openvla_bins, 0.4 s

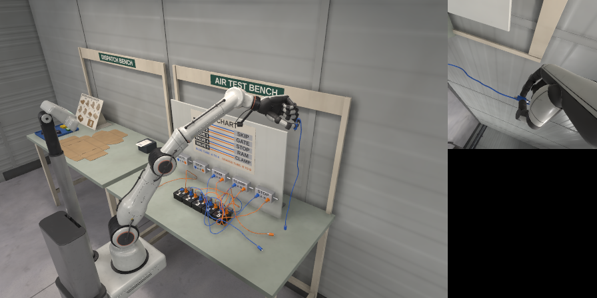R 317 -97 1325, 72 60 -36, 64 -36 67, 0, tips 22 52 154, 28 80 157, 9 64 89, -15 60 80, -31 59 72. Base. Camera 2063, -2 -89 -46

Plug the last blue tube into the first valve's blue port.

128 128 128 128 128 128 0 128 128 128 128 128 128 128 128 128 128 128 128 128 128 128 128 128 128
